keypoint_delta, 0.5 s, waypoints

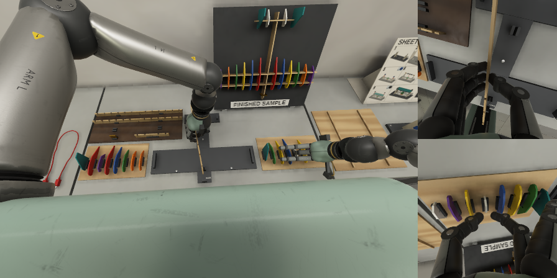R 393 626 249, -16 93 33, -98 -14 -11, 12, tips 0 -16 145, 23 101 130, 0 14 146, -23 102 130. L -55 603 320, -17 98 -5, 97 17 19, 0, tips 0 9 144, 23 -7 146, 0 -7 146, -23 -7 146. Base. Camera 681, 0 89 45, 100 0 0

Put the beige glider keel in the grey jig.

R500499500504501500495500499t500499500i500502498m500500500r500501499 L530511489500500503499500508t500481490i500511495m500511495r500511495 B500500500
